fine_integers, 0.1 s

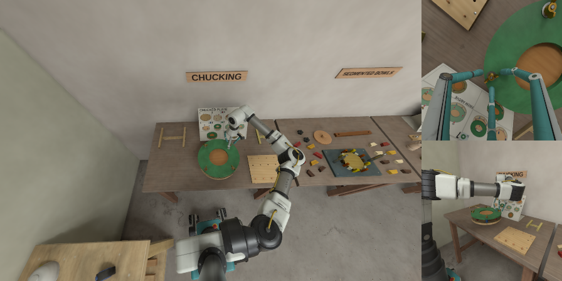R 585 -251 111, 0 0 -100, -1 100 0, 47, tips 0 -30 200, 26 15 199, -26 15 200. Base. Head -10 58. Camera 89 -21 1009, 52 -9 -85, -17 -98 0
58505,-25061,11069,195,-31380,28,4734,0,-2973,19989,2642,1482,19948,-2613,1511,19950,0,0,0,-1744,10116

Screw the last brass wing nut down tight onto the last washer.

58525,-25049,11062,9957,-29761,24,4655,0,-2982,19995,2633,1487,19961,-2572,1503,19943,0,-14,2,-1734,10118
